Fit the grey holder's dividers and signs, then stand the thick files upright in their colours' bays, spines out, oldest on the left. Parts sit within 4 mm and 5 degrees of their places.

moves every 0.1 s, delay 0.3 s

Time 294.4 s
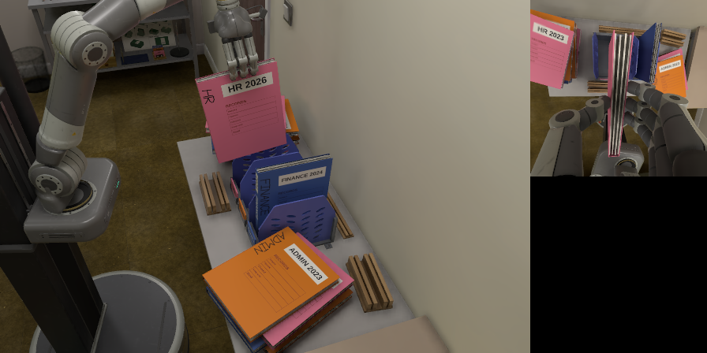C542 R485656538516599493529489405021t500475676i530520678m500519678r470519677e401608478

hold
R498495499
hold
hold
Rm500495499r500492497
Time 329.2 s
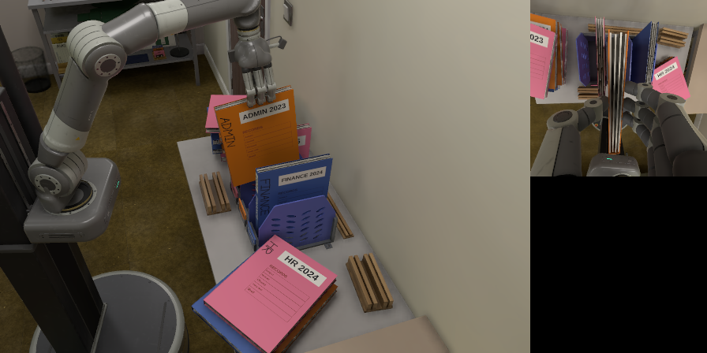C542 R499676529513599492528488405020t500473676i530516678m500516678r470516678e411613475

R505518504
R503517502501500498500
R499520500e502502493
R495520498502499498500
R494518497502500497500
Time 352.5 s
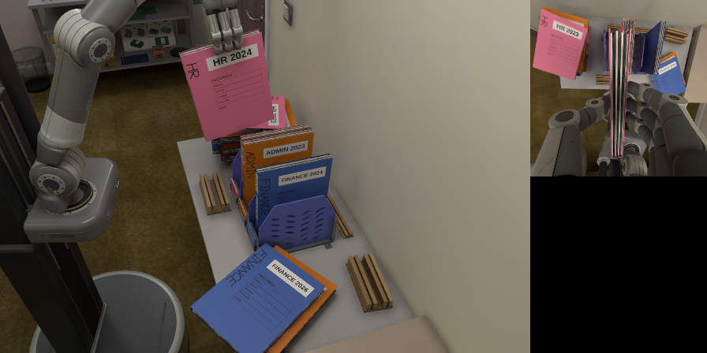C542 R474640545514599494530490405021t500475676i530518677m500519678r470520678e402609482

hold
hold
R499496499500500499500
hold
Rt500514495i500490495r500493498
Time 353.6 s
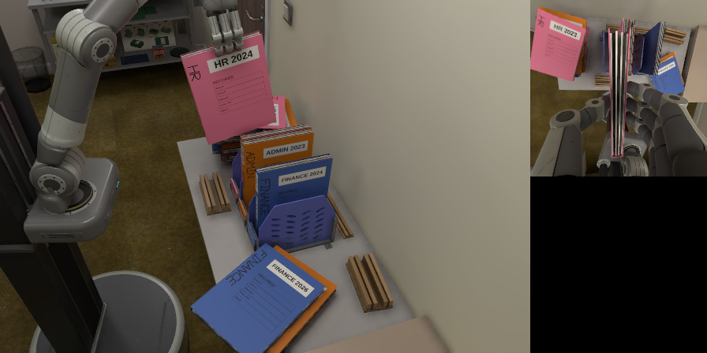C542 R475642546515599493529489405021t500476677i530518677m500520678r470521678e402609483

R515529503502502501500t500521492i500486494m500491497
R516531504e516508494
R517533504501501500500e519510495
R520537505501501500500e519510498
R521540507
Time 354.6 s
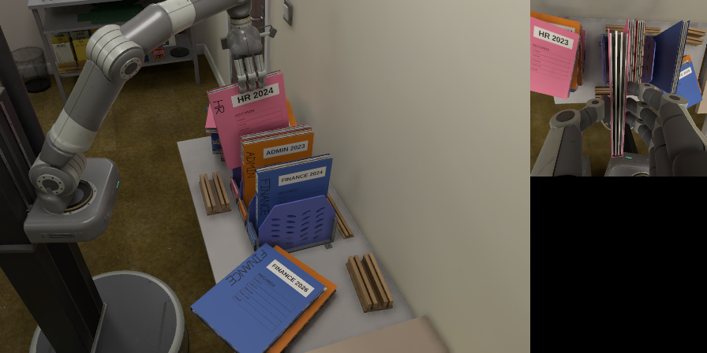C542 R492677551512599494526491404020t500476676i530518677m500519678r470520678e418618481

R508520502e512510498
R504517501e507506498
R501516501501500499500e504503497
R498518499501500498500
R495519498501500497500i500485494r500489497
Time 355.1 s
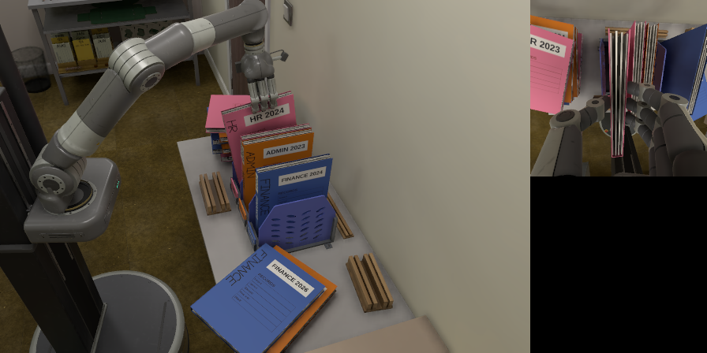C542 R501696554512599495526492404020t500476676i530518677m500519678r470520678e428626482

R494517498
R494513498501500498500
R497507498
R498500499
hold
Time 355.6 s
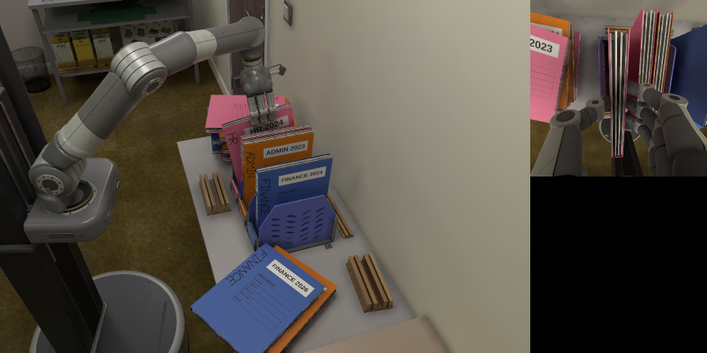C542 R500708554514599496526492404020t500476677i530517677m500519678r470520678e429626480

hold
hold
hold
hold
hold
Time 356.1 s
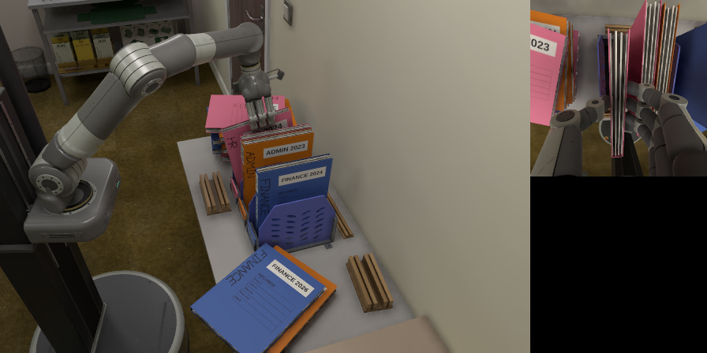C542 R499711554515599496526492404020t500476677i530517677m500519678r470520678e429626479

hold
R498497500
R498498501
R499499501i500485493m500492498
R500499500501500500500
R500498498
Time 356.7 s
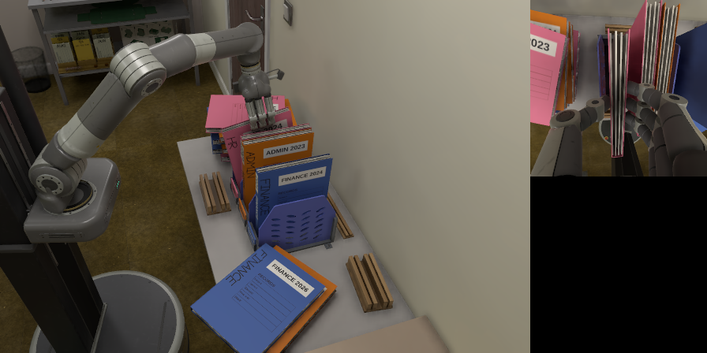C542 R499711554515599496526492404020t500476677i530517677m500519678r470520678e429626479

R500500497500500500500t500517494i500488495m500494498r500492498
R499500499500500500500t500506498i500496498m500498499r500497499
Rt500499500i500501500m500501500r500501500
Rt500498500i500502500m500502500r500502500
Rt500497500i500503500m500503500r500503500
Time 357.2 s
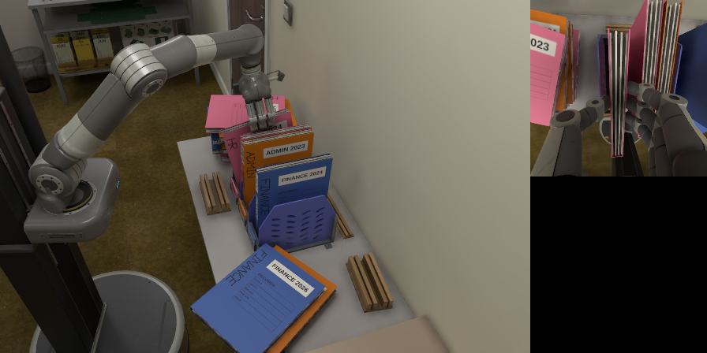C542 R499712553515599497526493404020t500476677i530517677m500519678r470520678e430627478

R499500499t500496500i500504500m500504500r500504500
Rt500497500i500505501m500505500r500504500
Rt500499499i500504501
Ri500503501
Rt500501499
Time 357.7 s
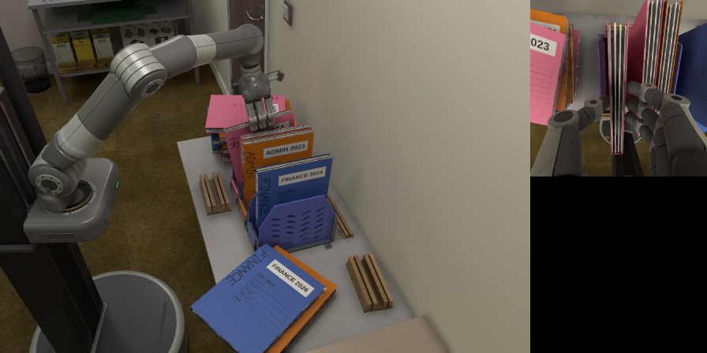C542 R499712554515599497526493404027t500472677i530521677m500522678r470523679e429627478

hold
R500498500i500501500
R500496501
hold
R499499500t500501500
hold
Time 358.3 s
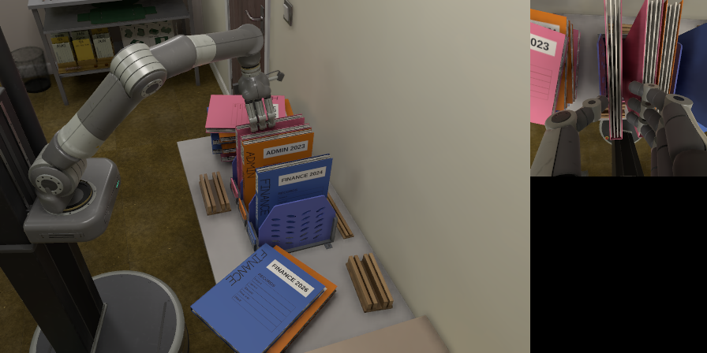C542 R499712553515599497526493404032t500471676i530525678m500526678r470526679e429626478

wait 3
R501500500
hold
hold
R500500500
hold
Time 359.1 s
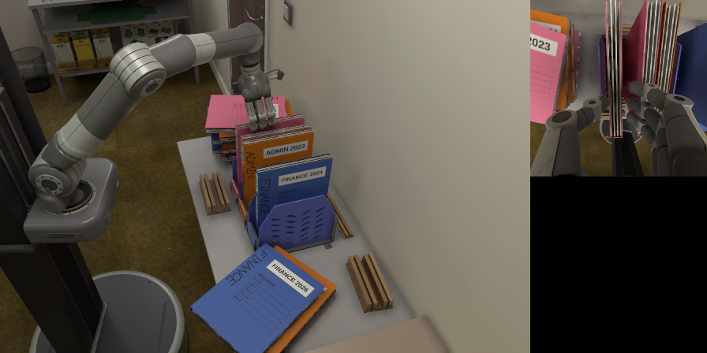C542 R499711554515599497526493404031t500472676i530526678m500526678r470526679e429626479

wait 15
R500496500
R502492501500500501500m500499500r500499500
R513493505498499504500t500503499i500498499m500497499r500497499
R524498510496497506500t500502500i500498500m500498500r500498500
R529502513495496507500t500503499m500498499r500498499
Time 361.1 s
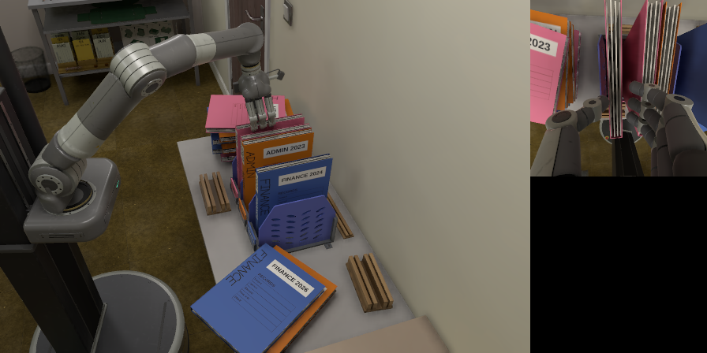C542 R499711554515599497526493404031t500472676i530526678m500526678r470526679e429626479

R525502511495496507500t500504499i500498500m500498499r500498499
R513500506t500502499i500499499m500499499r500499499
R504500502t500499500i500501500m500501500r500501500
Rt500497501i500502500m500503501r500503501
hold
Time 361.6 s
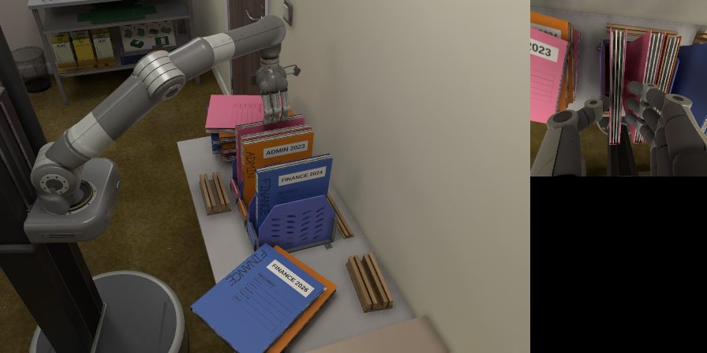C542 R510709558504599491531490406025t500475675i530524678m500523677r470523678e438639494

hold
hold
R499506500
R500514500
R500517500e506506496
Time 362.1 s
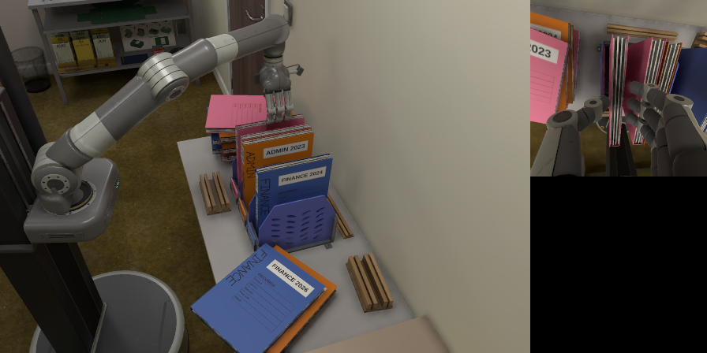C542 R511709559504599490532489406029t500473676i530525678m500525678r470525678e439641496

R500514500
R500508500500500500500
hold
R500500500
Rt500504500i500497500m500496500r500495500
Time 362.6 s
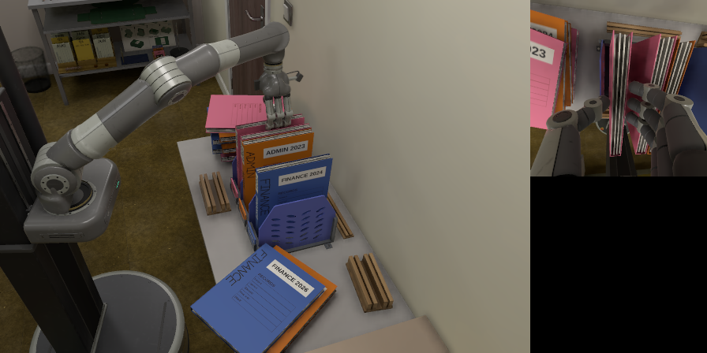C542 R511716559504599490532489406029t500473676i530525678m500525678r470525678e440642494

Rt500505500i500496500m500495500
Ri500496500m500495500r500494500
Rt500499500i500496500m500495500r500494500
Rt500501499i500501500m500499499r500499499
Rt500509497i500497499m500496498r500496498
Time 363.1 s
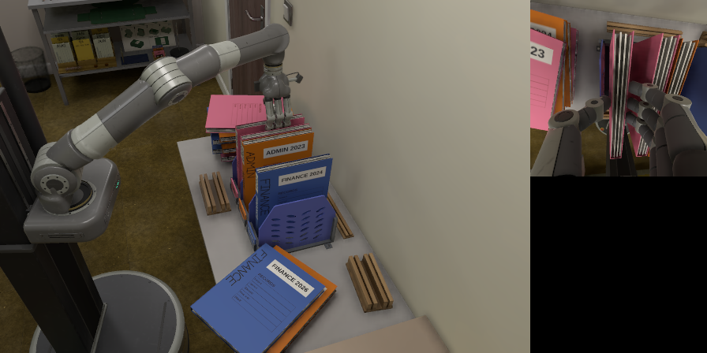C542 R511716559504599490532489406023t500476676i530522678m500522678r470522678e441643494

Rt500518493i500493497m500493497r500493497
Rt500522491i500490496m500490496r500490496
Ri500490497r500489496
R500496499t500520492m500490497
R500494499
R499493499
hold
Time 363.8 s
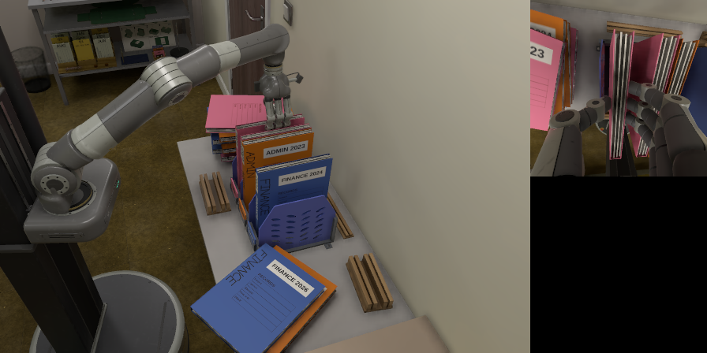C542 R511717559504599490532489406020t500478675i530521677m500520677r470520678e441643494

hold
R500496500
hold
R499496497500501501500
R499496496
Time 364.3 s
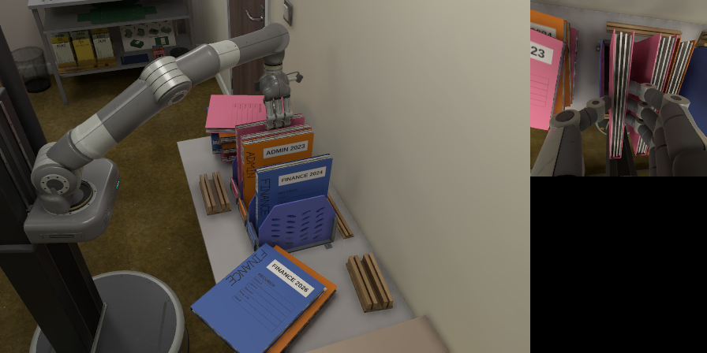C542 R511716559504599490532489406020t500477675i530521678m500520678r470520678e440642494

R500498497
R499499498
hold
R499498500t500515494i500493497m500492497r500492497
Rt500505498i500498499m500497499r500497499
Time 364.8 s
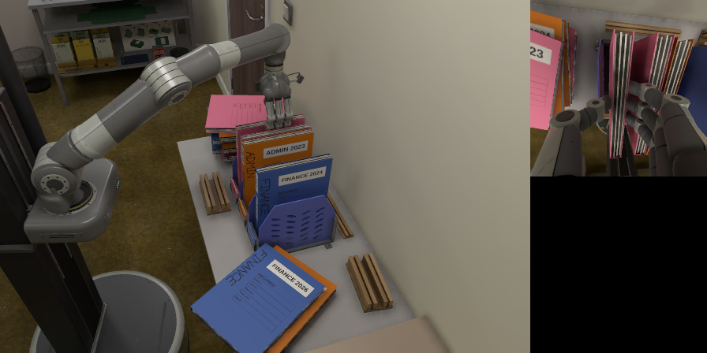C542 R511716558503599490531490405020t500478675i530521678m500520678r470520678e440642494

Rt500499500i500501500m500501500r500501500
Rt500498500i500502500m500502500r500502500
R498498500t500497500i500503500m500503500r500503500
Ri500503500m500503500r500503500
hold
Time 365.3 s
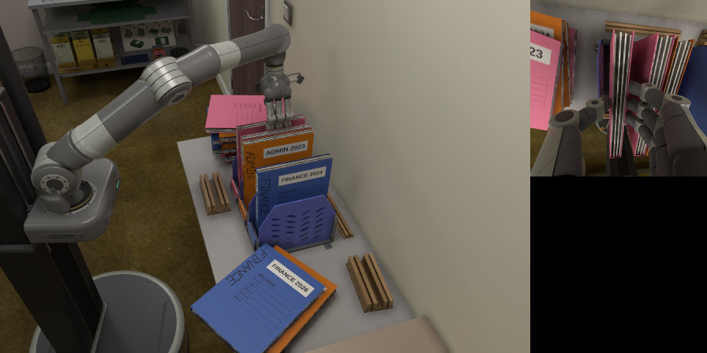C542 R511716558503599490531490406023t500476676i530522678m500522678r470521678e440642494

hold
Rm500501500r500501500
R500498500
R500496500r500501500
Rt500499500
Ri500501500
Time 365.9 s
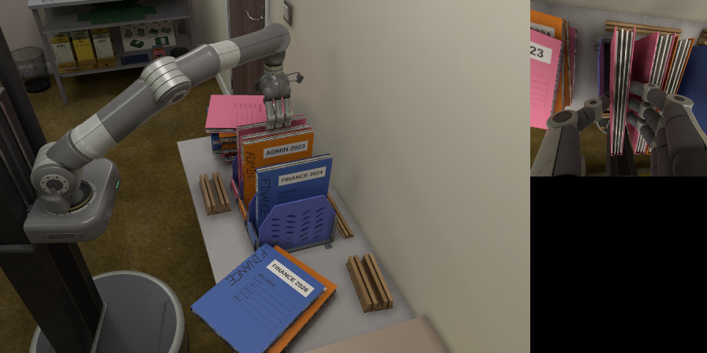C542 R511716558503599490531490406029t500473676i530525678m500525678r470525678e440642494

hold
Rt500499500
R500499500
R500493500
R500487500
R499486500m500501500
R499488500
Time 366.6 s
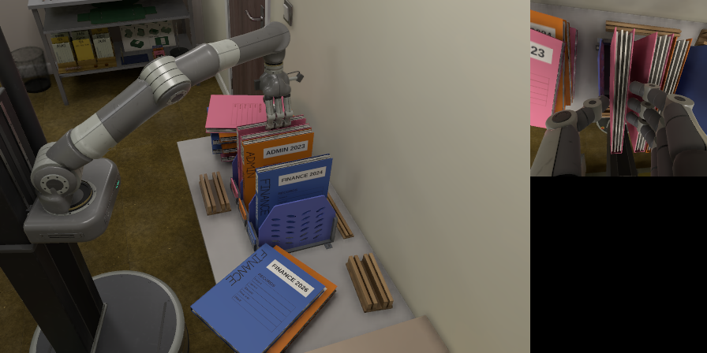C542 R511714558503599490531490405030t500472676i530526678m500525678r470526678e440642494

R500492500
hold
hold
hold
hold
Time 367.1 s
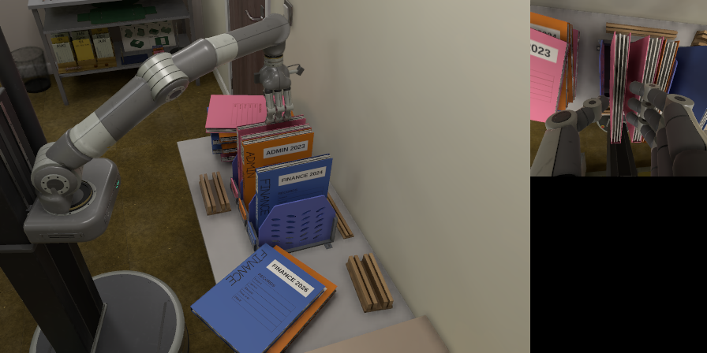C542 R511708558503599490531490406031t500472676i530526678m500526678r470526678e439640495

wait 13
R500498500
R500493500e502495501
R500486500e502488500
R500480500e501482501
R500476499e499480502
R500478500e499481502
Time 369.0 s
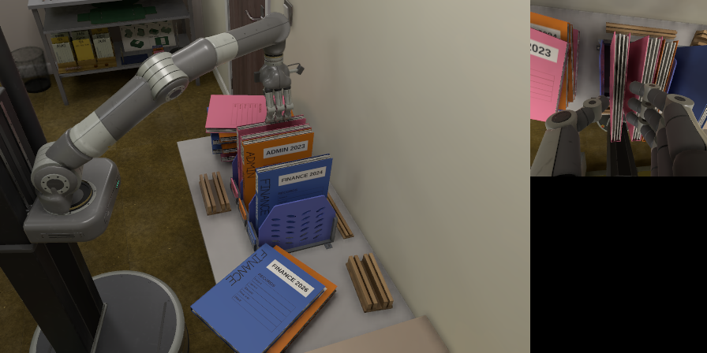C542 R511707558503599490531489406031t500472676i530526678m500526678r470526678e439640496

R500482500e501483501
R500483500e501483500
R500483500e501482500
R499482500e500481500
R500482499e500481501
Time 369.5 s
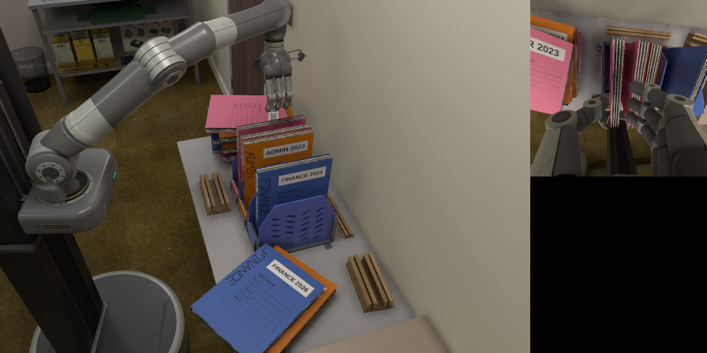C542 R511695558503599490531490406031t500472676i530526678m500526678r470526678e438629496

R500481499e500482501
R500483500e501483500
R500483500e501483500
R500483500e501482500
R500482500e501481500
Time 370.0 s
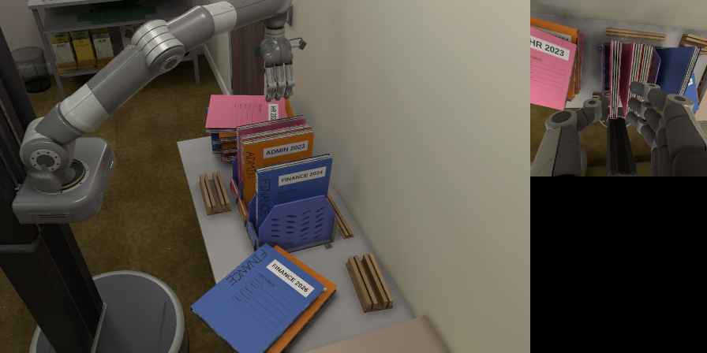C542 R511685558503599490531490406031t500472676i530526678m500526678r470526678e438619496

R499485500e501481499
R500491500e501486499
Re501495500
hold
hold
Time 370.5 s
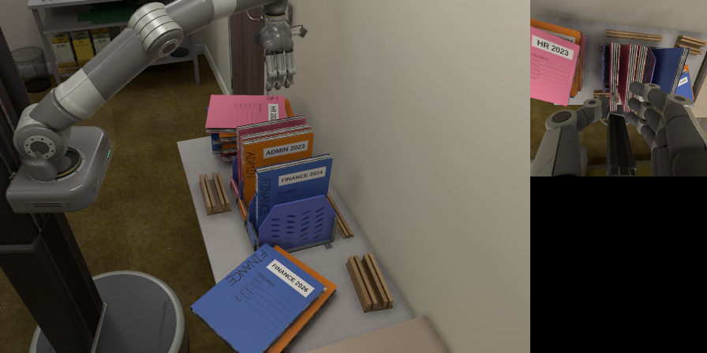C542 R511676558503599490531490406031t500472676i530526678m500526678r470526678e439609496

hold
hold
B499500502
B495500509
B489500520
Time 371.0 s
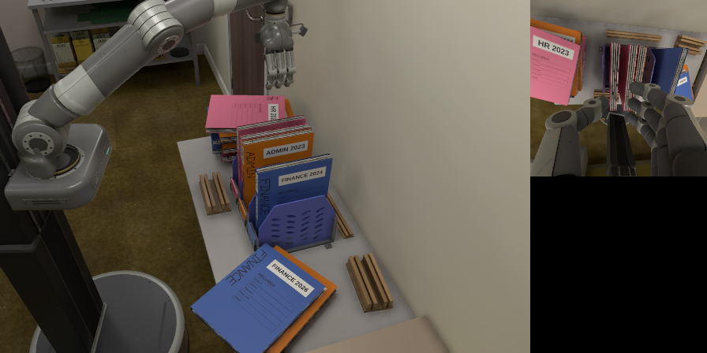C542 R511675558503599490531490406031t500472676i530526678m500526678r470526678e439608496

R497499501 B483500532
B478499542
R498499501 B473499551
B469498557
B465498564
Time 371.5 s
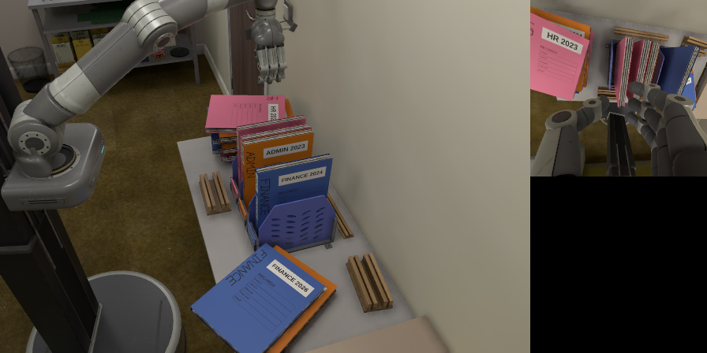C542 R501675567503599490537490407031t500472676i530526678m500526678r470526678e433608501

B462498569
R499499500 B461498573
B460497576
B460497577
B461497573
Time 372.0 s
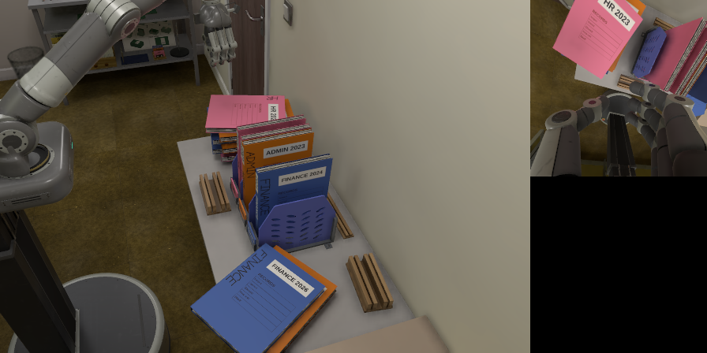C542 R456675598505599491557490419031t500472676i530526678m500526678r470526678e406608517

B463497570
R501500499500500500500 B465498564
R501500500 B469498557
R502500499 B473498551
B478499542
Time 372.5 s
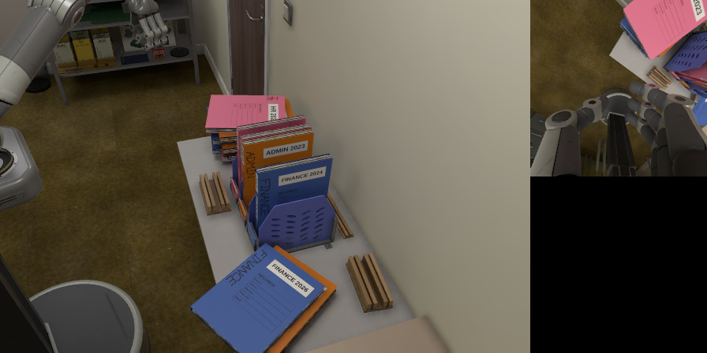C542 R393675620508599493578489439031t500472676i530526678m500526678r470526678e369608528

R502500500 B483499530
B489499521
R502500500 B495499512
R502500500 B502499506
B510499510
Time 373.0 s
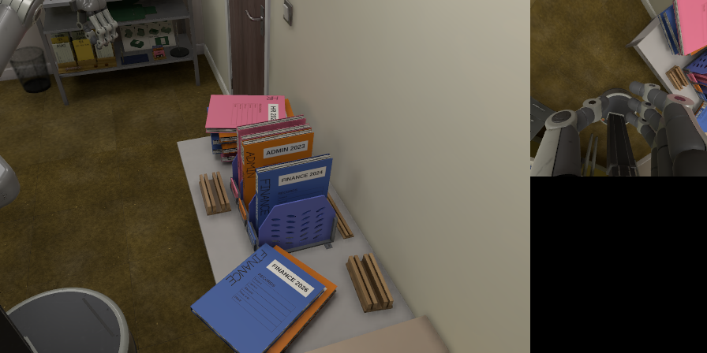C542 R352675624510599494588489454031t500472676i530526678m500526678r470526678e344608529

B519500518
B528500527
B536501534
R500501501 B544501540
B550502545
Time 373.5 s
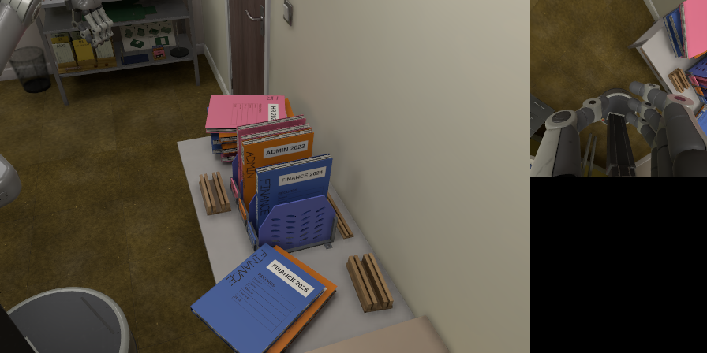C542 R349675627509599495590489457031t500472676i530526678m500526678r470526678e344608532

B556503550
R499500501 B560503552
B564503553
B567504556
B568504558
